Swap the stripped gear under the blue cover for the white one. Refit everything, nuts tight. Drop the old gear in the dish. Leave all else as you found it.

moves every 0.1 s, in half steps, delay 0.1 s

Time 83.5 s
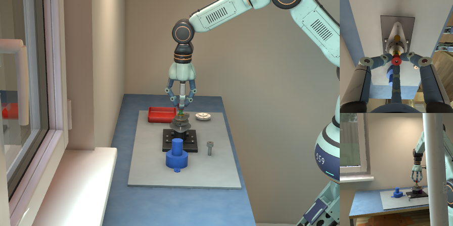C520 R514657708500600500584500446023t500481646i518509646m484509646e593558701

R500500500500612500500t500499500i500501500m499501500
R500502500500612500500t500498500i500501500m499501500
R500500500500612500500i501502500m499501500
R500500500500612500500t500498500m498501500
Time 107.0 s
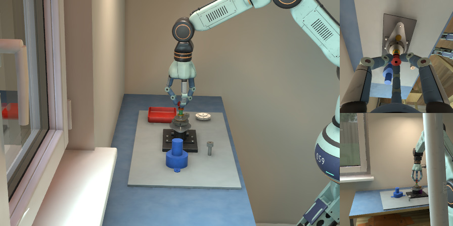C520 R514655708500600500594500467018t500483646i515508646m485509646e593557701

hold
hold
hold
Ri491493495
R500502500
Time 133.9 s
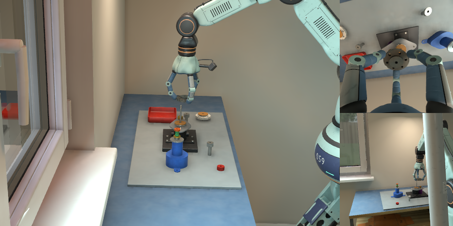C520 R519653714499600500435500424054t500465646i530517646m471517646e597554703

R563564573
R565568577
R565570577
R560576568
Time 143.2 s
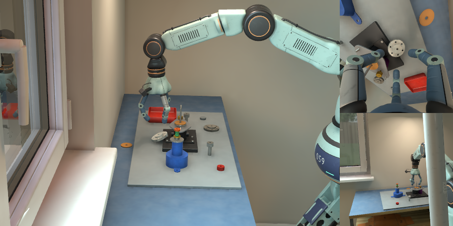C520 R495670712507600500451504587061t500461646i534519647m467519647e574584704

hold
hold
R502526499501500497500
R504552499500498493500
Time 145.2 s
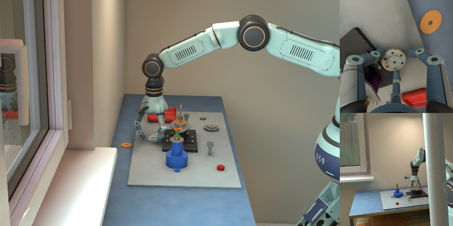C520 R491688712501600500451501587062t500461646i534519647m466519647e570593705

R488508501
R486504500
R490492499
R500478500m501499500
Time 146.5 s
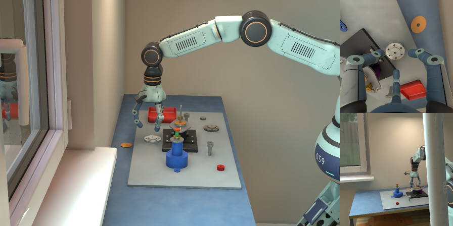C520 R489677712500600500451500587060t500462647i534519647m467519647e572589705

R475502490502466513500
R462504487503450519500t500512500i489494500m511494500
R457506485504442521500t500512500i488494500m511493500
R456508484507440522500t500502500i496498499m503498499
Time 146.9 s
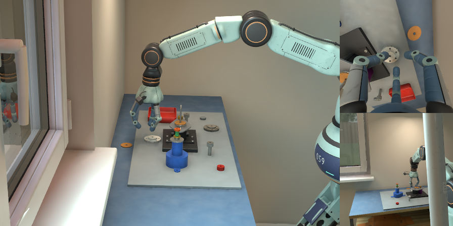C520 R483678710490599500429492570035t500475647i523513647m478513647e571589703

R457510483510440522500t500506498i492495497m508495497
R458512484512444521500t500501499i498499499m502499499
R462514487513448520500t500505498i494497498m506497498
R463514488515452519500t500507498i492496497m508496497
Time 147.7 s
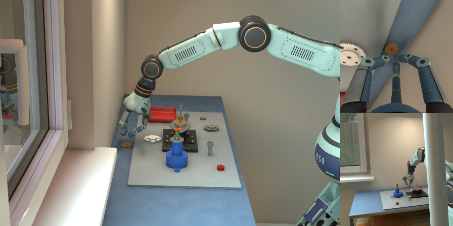C520 R467683704465594500407465506014t500484646i513507646m487507645e570593701

Rt500503499i497498499m503498499
Rt500499501i501501501m499501501
Rt500500501
Rt500499501
R497510499
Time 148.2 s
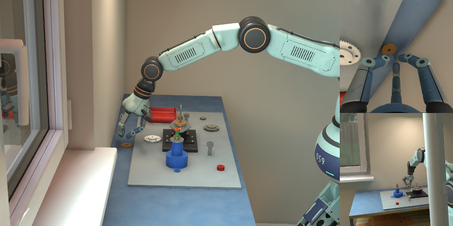C520 R466683704463593500407463500015t500484647i513508646m487507646e570593701

R494520499
R493524500
R494522499
R497518499
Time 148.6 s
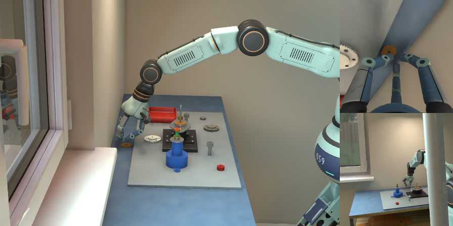C520 R465687704463593500407463500016t500484647i513508647m486508646e569596701

R500514500
R500510500
R500508500
R500508500
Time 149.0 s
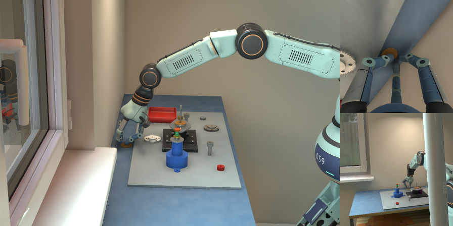C520 R464690704463593500407463500015t500485646i513508647m486508646e568599701

hold
Rt500496501
hold
Rt500495502
R499504496t500494502
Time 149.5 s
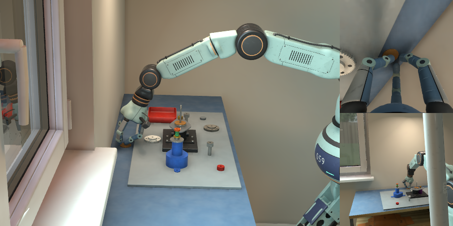C520 R464690704462593500407462500014t500487645i513508647m486508646e568599701

R498504489501500502500t500494503
R498504482501498502500t500494503
R496504476499496503500t500493503
R495506470499496503500
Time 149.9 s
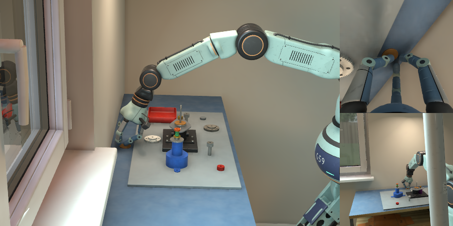C520 R464690701461592500408461499015t500486646i513508647m486508646e568599700

R495506463499496503500t500493503
R496506457499496503500
R498506453499496503500
R499506451501496502500t500493503
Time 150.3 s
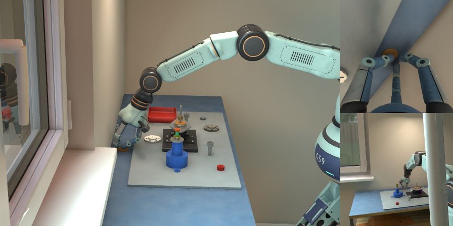C520 R463690692459591498409459497015t500485646i513508647m486508646e568599696

R499506451501496502500
R499508455498496501500t500493503
R500508457498496501500
R500508464500496500500
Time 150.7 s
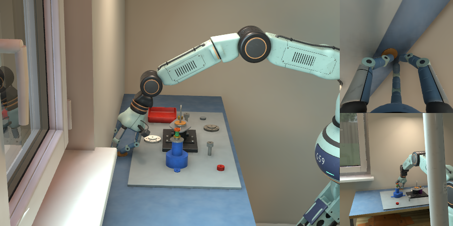C520 R462690683458591497410458494015t500485646i513508647m486508646e568599691

R500508471500496500500t500492503
R501508483
hold
hold
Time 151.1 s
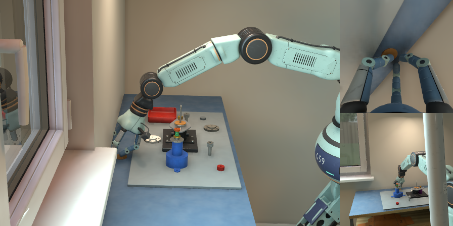C520 R462690679458591496410458493015t500485646i513508647m486508646e569600690

hold
R499506491t500492504
R501506483500498500500
R502508470501496502500
R501508461499496503500t500492503
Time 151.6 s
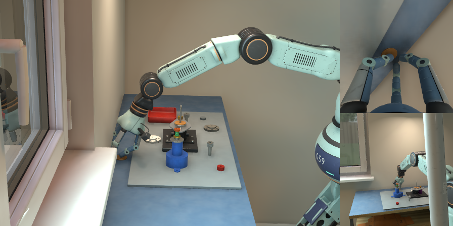C520 R462689677457590496410457492016t500484647i513508647m486508646e569600689

R500508450499496503500
R501508444499494503500
R501508440499494503500t500492502
R500508438499494506500
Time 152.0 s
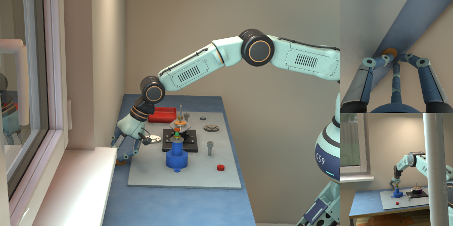C520 R462689665455589494412455488016t500484647i513508647m486508646e569601683

R500508435499492506500
R502508438499492506500
R503508436499492506500
R501508437497490507500t500494502
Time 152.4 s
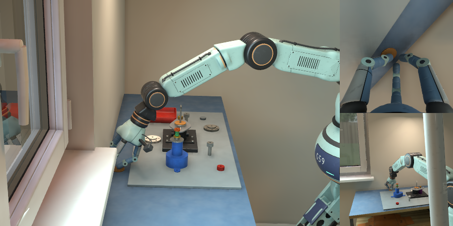C520 R462689653452587491414451484016t500483647i513508647m486508646e570601679

R503508436498490508500
R502508438498490508500
R502506438497490509500
R502506441497490509500
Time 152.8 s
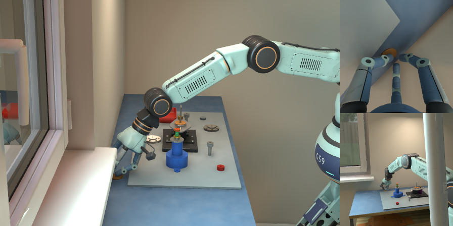C520 R463689640448584487418446479016t500484646i513508647m486508646e571603673

R501506444497490509500t500494503
R502506448497488509500
R502508453498488508500
R503508455497490507500
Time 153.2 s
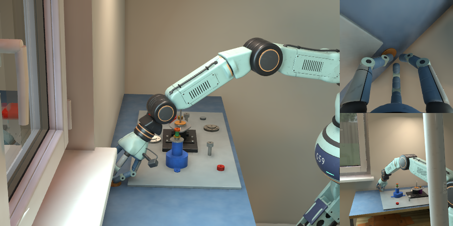C520 R463689629443580481424440474016t500483647i513508647m486508646e572604669

R507508457498490504500t500495502
R514506460500488500500
R520506465501490497500
R526506471501494497500
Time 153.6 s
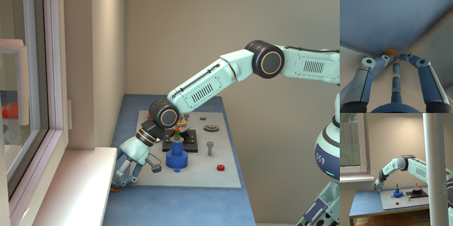C520 R465689619444579476428439468016t500484647i513508647m486508646e574604666

R532506476503496493500
R539506479505496489500
R541506482505498489500
R545506485506498487500
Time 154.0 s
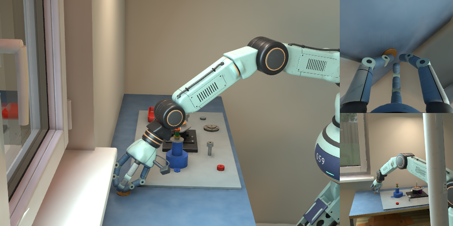C520 R473689615448582476425443465015t500485646i513508647m486508646e576600663

R551506486507498486500
R553506486507498486500
R556506487507498486500
R559506487506496484500
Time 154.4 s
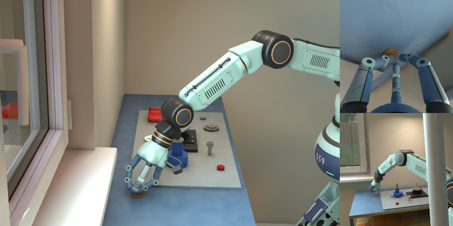C520 R484689612457588480421452462015t500485646i513508647m486508646e579594661

R559508487506496484500
R559508492509494485500t500493503
R562506492507496486500
R560506494505498489500t500492503
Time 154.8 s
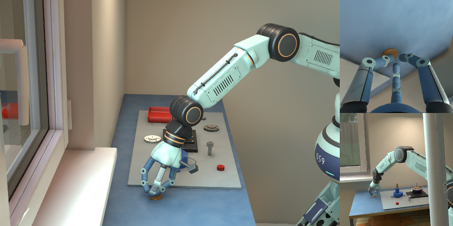C520 R495690610465592482418461457015t500485646i513508647m486508646e581590659

R558508497505498489500
R555508500504500492500
R551506497503500493500t500492503
R542506498
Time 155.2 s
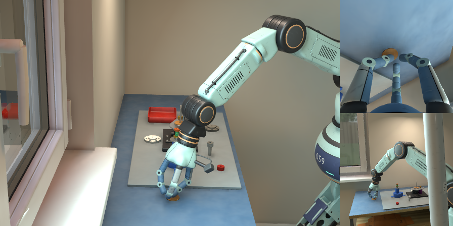C520 R508690609471594485416467456015t500485646i513508647m486508646e586582658

R532506501502500496500t500491503
R523508502
R512508499
R504506499
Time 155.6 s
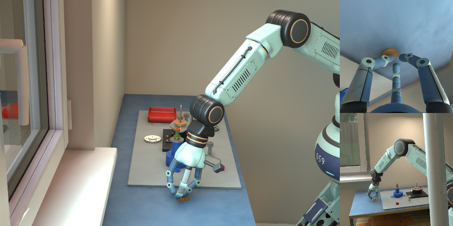C520 R513690609472595485416469456016t500484646i513508647m486508646e588579658

hold
hold
R503488501
R502468503501502497500
R498454511502508492500t500499501
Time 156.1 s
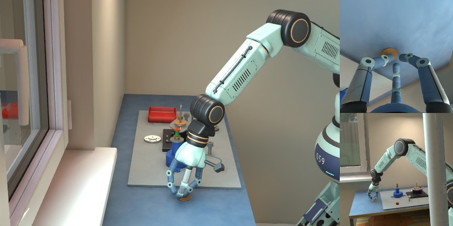C520 R513688609473595486416469456020t500478648i513508647m486508646e589577659

R495450522505516482500t500505498
R494450535508528473500t500506498
R493450543511536466500t500505498
R493458540512532468500
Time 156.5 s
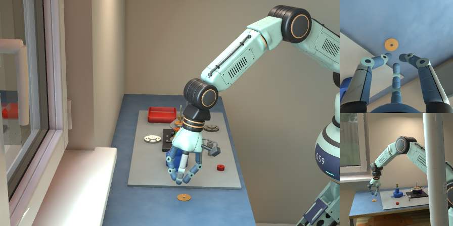C520 R513679614483598491408481466018t500481647i514508647m486508646e588577660

R495470529511524476500
R498484516507514488500
hold
hold
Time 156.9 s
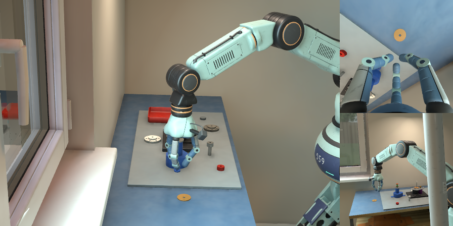C520 R512672621500600500401500483016t500484647i514508647m486508646e584582661

hold
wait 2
Rt500497501i503502501m497502501
Rt500482505i517509505m483510505
Rt500462507i528516506m465520506
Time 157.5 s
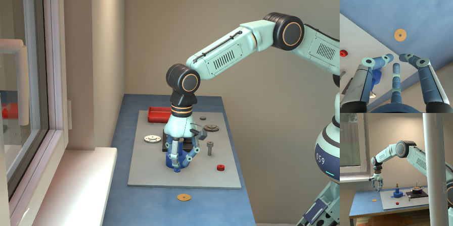C520 R512672621500600500401500483017t500483647i514508647m486508647e584582661

Rt500445501i546527501m455526502
Rt500460497i536521498m460523495
Rt500474494i528516494m473515493
Rt500488496i516509495
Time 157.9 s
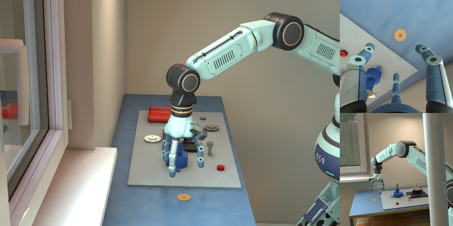C520 R512672621500600500401500483125t500428650i559534651m438536650e584582661

Rt500492498
Rt500497498
R500498500t500498499
R498474504500506500500
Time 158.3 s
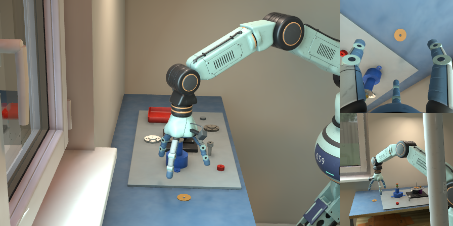C520 R512672621500600500401500483142t500419647i571541647m429541646e584582661

R497444509500514500500t500499500
R492426532500524500500
R486424559500532500500t500504500i497498500m504498500
R478446586500534500500t500513500i490494500m511494500
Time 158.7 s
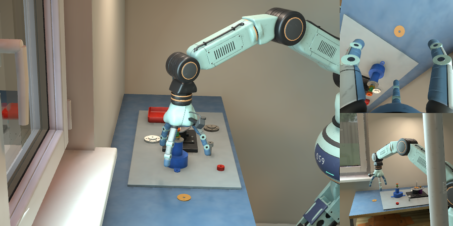C520 R511659625499600500400499496142t500418647i571541647m429541646e586575666

R473470604500534500500m511494500
R473488611500534500500t500510500i492495499m510495500
R472494614502534499500t500506500i492495499m510494500
R472498617502534499500t500505500i491495500m510494500
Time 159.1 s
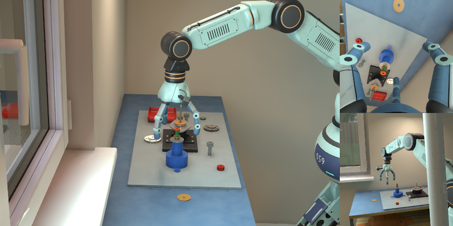C520 R505653648499600500403499522120t500432647i559534647m442534647e585570677

R471496613500532500500t500505500i490494500m510494500
R472496614500532500500t500507500i490494500m510494500
R472496614500532500500t500508500i490494500m510494500
R471496615502534499500t500508500i490494500m510494499
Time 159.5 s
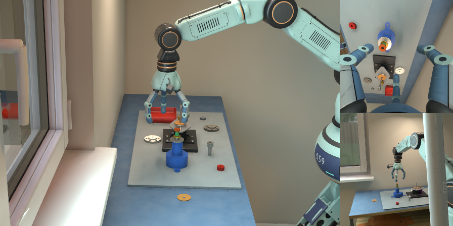C520 R500653673500600500411500545096t500439647i547527647m454526647e583570688

R470498614503534501500t500508500i490494497m510494494
R471504615501534502500t500508500i490494493m510494490
R473512611500534500500t500509500i490494489m511494488
R477540596500534500500t500510497i491495489m504498494
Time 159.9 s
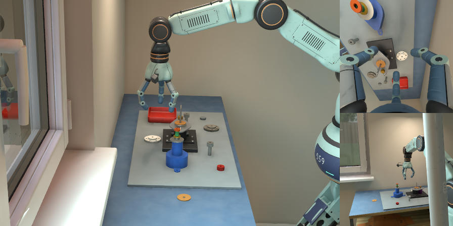C520 R494652694500600500423500564072t500448647i536521644m466519641e580574696

R483568571501534502500t500512492i496498494m503498495
R490590543503532501500t500512488i497499496
R495602518500526500500t500511491i499500499m501500499
R499590506500518500500t500505500i495497497m505498498
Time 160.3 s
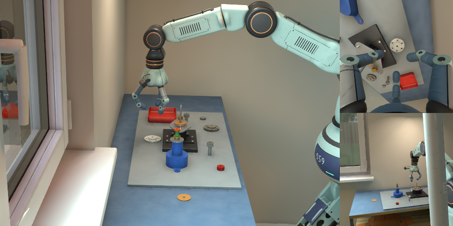C520 R490665711500600500442500581051t500463640i528516634m472516633e574583704

R499566503501512502500t500499502i500499500m501500500
R500534500501506502500t500500497
R499512498t500500498i499499500m501499500
Rt500499498i501501500m499500500
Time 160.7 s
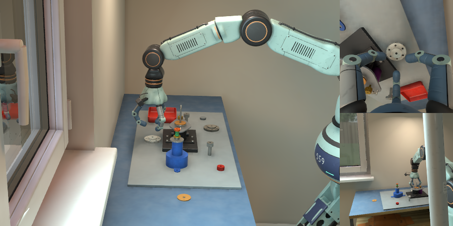C520 R490680712500600500450500587046t500467636i526515633m474515633e572589704

Rt500501499
Rt500502497
R502514499
R502530499
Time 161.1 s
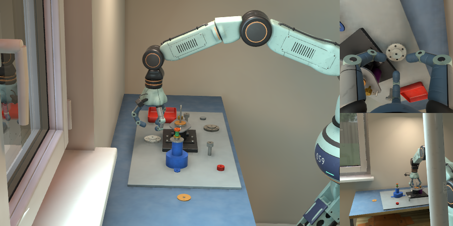C520 R490681711500600500450500587046t500469633i527515633m474515633e571589704

R500540500
R500542500
R500536500
R500524500t500502500i497498500m503498500
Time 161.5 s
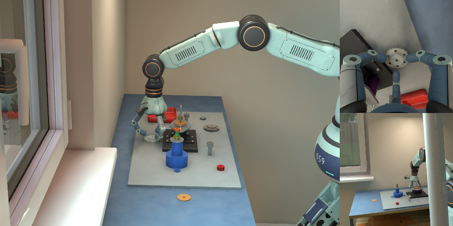C520 R490690711500600500450500587046t500469633i527515633m474515633e570593705

R500512500t500503500i496498500m504498500
Rt500503500i496498500m504498500
Rt500506500i496498500m504498500
Ri496498500m504498500
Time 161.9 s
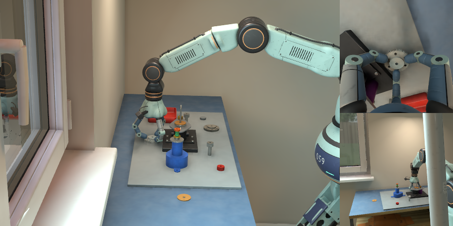C520 R490691711500600500450500587038t500472632i523514632m477513632e570594705

Rt500504500i496498500m504498500
Rt500503500i496497500m504498500
Rt500503500i496497500m504498500
Rt500503500i499499500m504498500
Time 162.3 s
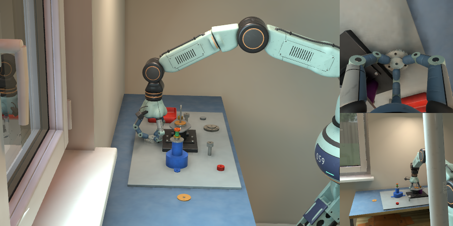C520 R490691711500600500450500587028t500478632i519511632m482511632e570594705

Rt500501500i501500500m499500500
Rt500501498i495497497m504497497
Rt500502498
Ri494497498m505497498
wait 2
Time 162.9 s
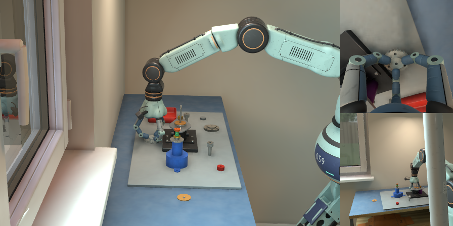C520 R490691711500600500450500587026t500478632i518510632m482509632e570594705

R500498500
R500492500
R500482500
R500472500t500503499i495498497m506498497
R500450500500504500500t500504498i494497496
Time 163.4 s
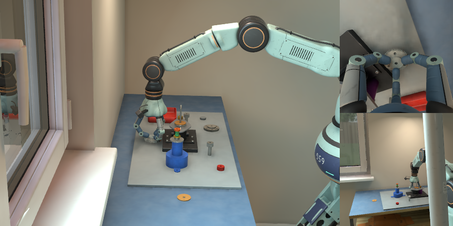C520 R490689711500600500450500587025t500478632i518510633m483509633e570592704

R500426500500510500500m507497496
R502410499500514500500t500505497i493496495m508496495
R506406498500516500500i492496495
R518408498500518500500t500506497i491495494m509495494
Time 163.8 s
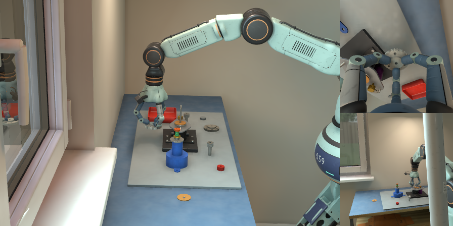C520 R490672711500600500457500590025t500479632i518510632m483510633e574583704

R534414497500518500500i490495494m510495494
R554428495500520500500t500507496m510495493
R571446491499520498500i489494493m511494493
R574464489501520497500t500508496i488494492m512494492
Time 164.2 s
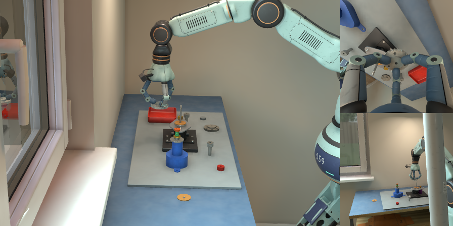C520 R498657711499600500468500595025t500479632i518510632m483510632e581571703

R571478491501518497500
R552494495500514500500t500509495i486493491m513493491
R531504496500510500500
R515506497
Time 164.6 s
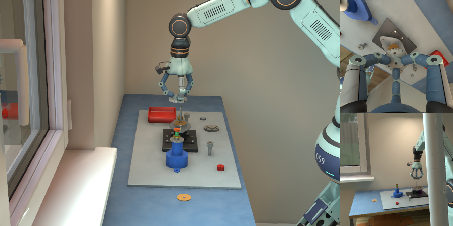C520 R512652709499600500481500598025t500479632i518510632m483510632e593557701

R504504499
hold
R500500500
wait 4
R500508500
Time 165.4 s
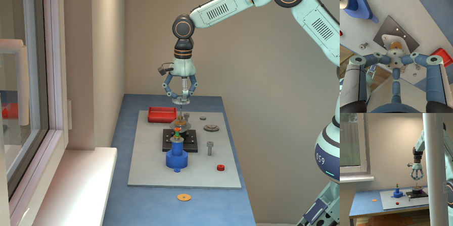C520 R514653708500600500483500599025t500479632i518510632m483510632e594556701

R500518500
R500522500
R500520500
R500512500
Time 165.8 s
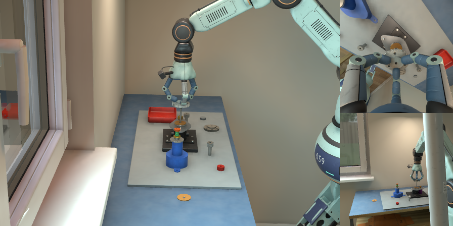C520 R514656708500600500483500599025t500479632i518510632m483510632e593557701

hold
hold
R500516500
R500534500
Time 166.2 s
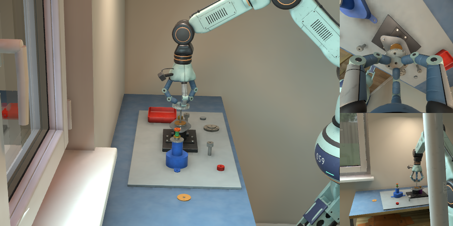C520 R514657708500600500483500599025t500479632i518510632m483510632e592558701

R500542500
R500542500
R500540500
R500538500
